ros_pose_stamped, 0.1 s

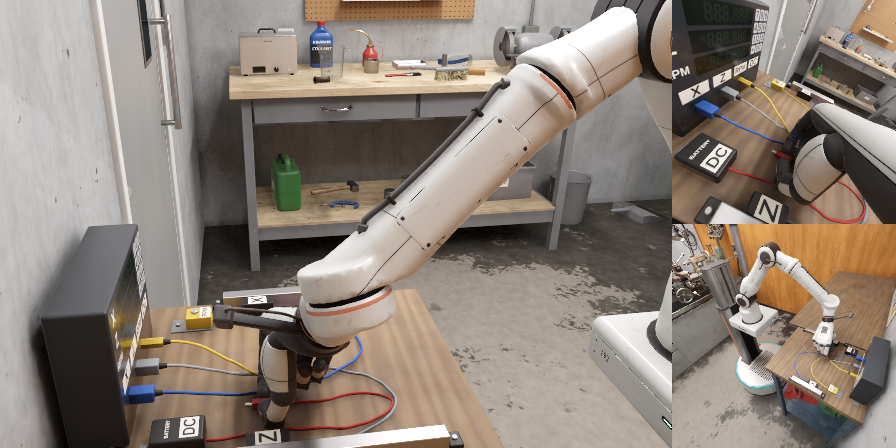R 699 -8 -2, 24 1 -97, 1 -100 0, 0, tips 24 52 155, 25 83 157, 9 61 106, -14 57 94, -30 56 85. Base. Camera 709 646 547, -14 -91 -40, -99 15 0
pose: {position: {x: 0.6987, y: -0.0077, z: -0.0017}, orientation: {x: -0.993, y: -0.005, z: -0.120, w: 0.003}}
gripper: {position: 0.0000}
thumb: {thumb_x: 0.0243, thumb_y: 0.0517, thumb_z: 0.1546}
index: {index_x: 0.0255, index_y: 0.0828, index_z: 0.1569}
middle: {middle_x: 0.0091, middle_y: 0.0614, middle_z: 0.1058}
ring: {ring_x: -0.0140, ring_y: 0.0568, ring_z: 0.0944}
little: {little_x: -0.0304, little_y: 0.0559, little_z: 0.0850}
base: {forward: 0.0000, left: 0.0000, turn_left: 0.000}

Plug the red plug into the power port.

pose: {position: {x: 0.6987, y: -0.0076, z: -0.0019}, orientation: {x: -0.993, y: -0.005, z: -0.120, w: 0.003}}
thumb: {thumb_x: 0.0253, thumb_y: 0.0606, thumb_z: 0.1506}
index: {index_x: 0.0275, index_y: 0.0728, index_z: 0.1519}
middle: {middle_x: 0.0091, middle_y: 0.0614, middle_z: 0.1018}
ring: {ring_x: -0.0140, ring_y: 0.0569, ring_z: 0.0904}
little: {little_x: -0.0294, little_y: 0.0559, little_z: 0.0820}
base: {forward: 0.0002, left: 0.0001, turn_left: 0.000}
